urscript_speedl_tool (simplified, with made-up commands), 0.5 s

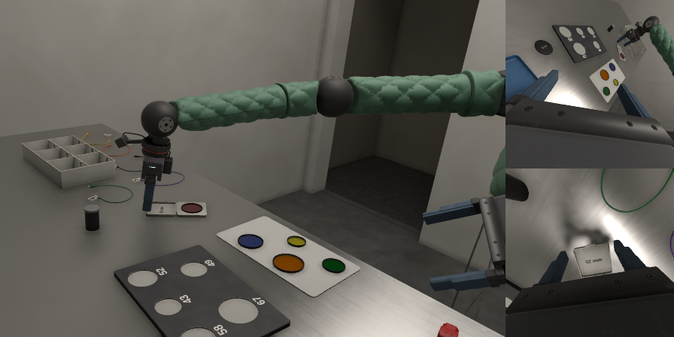R -220 503 1040, -12 99 -2, -14 0 99, 85. L 303 329 586, -79 50 36, 15 -40 90, 110. Camera 539, 3 36 93, 100 -9 0

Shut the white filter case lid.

right: speedl(in_tool([-0.003, 0.001, 0.000, 0.00, 0.00, 0.00]), a=5)
right: rq_move(58)
left: speedl(in_tool([0.000, 0.001, 0.001, 0.00, 0.00, 0.00]), a=5)
left: rq_move(0)
